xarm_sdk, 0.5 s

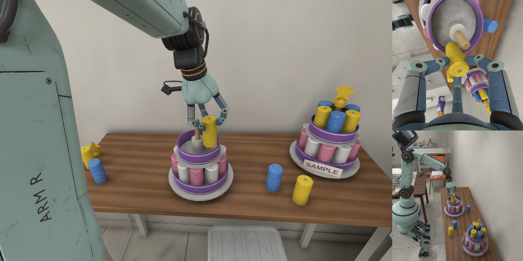R 426 -128 253, 18 -17 -97, 75 -62 24, 36, tips 0 -25 146, 23 13 146, -23 13 146. Base. Camera -82 -164 559, 83 12 -55, 10 -99 -7
arm.set_servo_cartesian([426.0, -127.6, 253.5, 165.8, 1.0, 50.3])
arm.set_gripper_position(216)
arm.move_thumb(0.0, -25.0, 145.7)
arm.move_index(23.4, 12.9, 145.7)
arm.move_middle(-23.2, 12.7, 145.6)
base.move(0.0, 0.0, 0.0)

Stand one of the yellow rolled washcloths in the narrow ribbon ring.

arm.set_servo_cartesian([425.4, -126.7, 217.3, 165.7, 0.9, 50.3])
arm.set_gripper_position(129)
arm.move_thumb(0.0, -11.0, 140.2)
arm.move_index(4.2, 2.8, 136.2)
arm.move_middle(-4.7, 2.9, 137.1)
base.move(0.0, -0.1, 0.0)
